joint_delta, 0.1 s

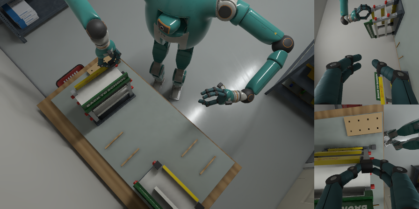R joints 118 68 -89 97 -64 90 82, 459 -199 226, -3 2 -100, -87 49 4, 21, tips 0 -18 145, 12 19 147, -12 19 147. L joints 28 81 -36 101 -155 -49 -144, 483 257 197, 44 -86 24, 34 -8 -94, 24, tips 0 21 146, 12 -20 147, -12 -20 147. Torso joints 474. Base. Camera 889 156 1092, -33 -9 -94, -31 95 1

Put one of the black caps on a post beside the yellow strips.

R498500500502499498501485t500514494i500488496m500487496 Lt500500500i500500500m500500500 B500500500
